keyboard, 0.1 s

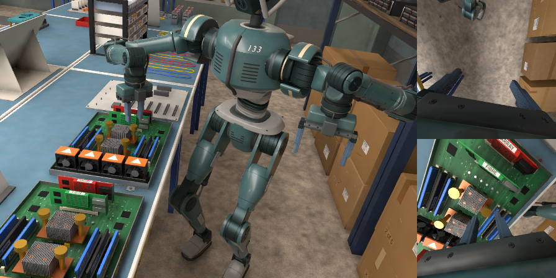R -186 571 1077, 0 100 0, 75 0 66, 35. L 345 461 773, 0 100 0, 94 0 -34, 110. Base. Camera 679, 6 50 86, 99 -12 0

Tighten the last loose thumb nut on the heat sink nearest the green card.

R> d2 r22 w5 q1 z40
